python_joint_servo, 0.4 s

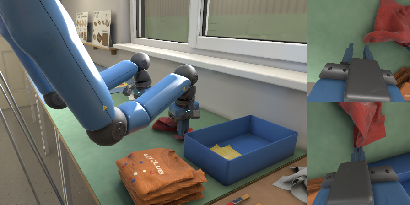R joints -15 20 89 7 -99 -69, 565 -61 824, 14 17 -98, 99 -10 12, 3. L joints -13 14 101 0 -108 17, 522 118 839, 12 -2 -99, 7 -100 3, 33. Torso joints 638. Base. Camera 41 -688 1209, 51 80 -32, 84 -54 0
right.servo_j([-0.253, 0.345, 1.561, 0.129, -1.729, -1.199])
right.gripper.move(0.003)
left.servo_j([-0.219, 0.241, 1.771, -0.004, -1.891, 0.293])
left.gripper.move(0.033)
torso.move(0.638)
base.move(0.000, 0.000, 0.000)

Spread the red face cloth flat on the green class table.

right.gripper.move(0.002)
left.servo_j([-0.230, 0.275, 1.720, 0.012, -1.886, 0.401])
